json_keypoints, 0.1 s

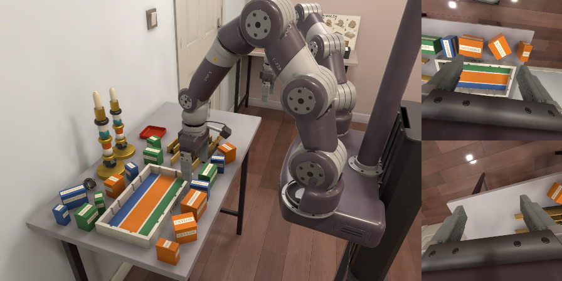R 353 -545 239, 0 0 -100, 0 100 0, 94. L 389 143 272, 0 0 -100, 0 100 0, 94. Base. Camera 54 784 813, 35 -78 -53, -91 -41 1
{"right": {"points": [353.3, -544.7, 359.2, 353.1, -601.7, 239.2, 353.1, -487.7, 239.2]}, "left": {"points": [388.9, 142.7, 392.3, 388.8, 199.7, 272.3, 388.8, 85.7, 272.3]}, "base": [0.0, 0.0, 0.000]}

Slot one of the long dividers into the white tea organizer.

{"right": {"points": [353.4, -545.5, 358.7, 353.2, -602.4, 238.7, 353.2, -488.4, 238.8]}, "left": {"points": [389.0, 141.9, 392.3, 388.9, 199.0, 272.4, 388.9, 85.0, 272.3]}, "base": [34.5, -45.0, -0.002]}
